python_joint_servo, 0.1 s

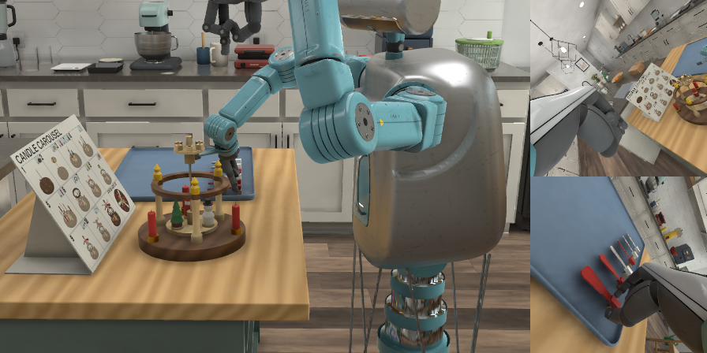R joints 103 46 -124 94 74 -95 133, 457 -389 31, -26 -2 -97, 6 -100 0, 13, tips 15 27 124, 15 67 125, 6 44 74. L joints 104 58 -24 105 92 -109 21, 421 316 502, 23 -11 -97, -87 42 -25, 0, tips 21 -44 80, 17 -47 124, 6 -43 74. Torso joints 268. Base. Camera 327 1444 626, 2 -96 -30, -100 -2 0
right.servo_j([1.805, 0.796, -2.167, 1.648, 1.295, -1.660, 2.327])
right.gripper.move(0.013)
right.move_thumb(0.015, 0.027, 0.124)
right.move_index(0.015, 0.067, 0.125)
right.move_middle(0.006, 0.044, 0.074)
left.servo_j([1.813, 1.019, -0.412, 1.835, 1.608, -1.904, 0.365])
left.gripper.move(0.000)
left.move_thumb(0.021, -0.044, 0.080)
left.move_index(0.017, -0.047, 0.124)
left.move_middle(0.006, -0.043, 0.074)
torso.move(0.268)
base.move(0.000, 0.000, 0.000)

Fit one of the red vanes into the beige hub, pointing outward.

right.servo_j([1.806, 0.797, -2.167, 1.650, 1.295, -1.660, 2.327])
right.gripper.move(0.012)
right.move_thumb(0.015, 0.029, 0.124)
right.move_index(0.015, 0.065, 0.125)
left.move_thumb(0.022, -0.045, 0.081)
left.move_index(0.017, -0.048, 0.125)
left.move_middle(0.007, -0.043, 0.075)
